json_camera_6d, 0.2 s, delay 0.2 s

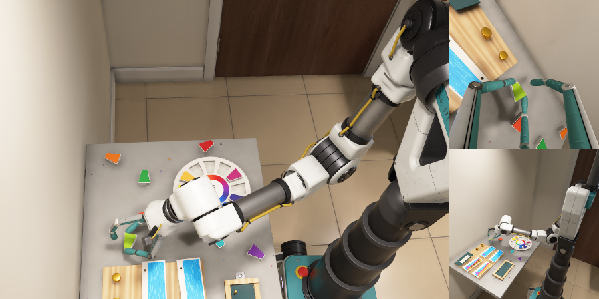R -248 221 1256, -66 42 63, -39 -90 18, 40, tips 0 -28 200, 20 12 198, -24 16 200. Base. Camera 1251, 9 -53 -84
{"arm": {"position": [-0.248, 0.221, 1.256], "rotation": [-0.641, 0.126, -0.757, -0.394, -0.900, 0.183], "gripper": 0.040, "thumb": [0.000, -0.028, 0.200], "index": [0.020, 0.012, 0.198], "middle": [-0.024, 0.016, 0.200]}, "base": [0.000, 0.000, 0.000]}

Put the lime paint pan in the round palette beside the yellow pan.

{"arm": {"position": [-0.247, 0.217, 1.250], "rotation": [-0.638, 0.144, -0.757, -0.406, -0.897, 0.172], "gripper": 0.026, "thumb": [0.000, -0.023, 0.199], "index": [0.019, 0.012, 0.198], "middle": [-0.019, 0.009, 0.198]}, "base": [0.000, 0.000, 0.000]}
